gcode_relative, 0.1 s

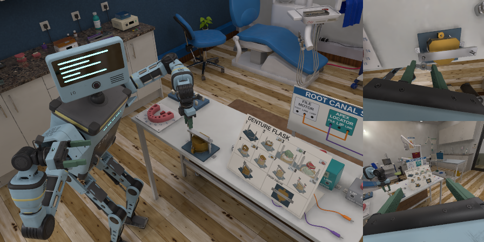R 326 -369 1274, 87 48 -7, 48 -86 13, 110. L 496 201 998, -1 1 -100, 70 -71 -1, 39. Base. Camera 987 -943 1969, -34 72 -61, 93 35 -9

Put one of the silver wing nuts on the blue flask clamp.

T2 G91 G1 X0.0 Y0.0 Z0.0 A0.0 B0.0 C0.0 S28.9
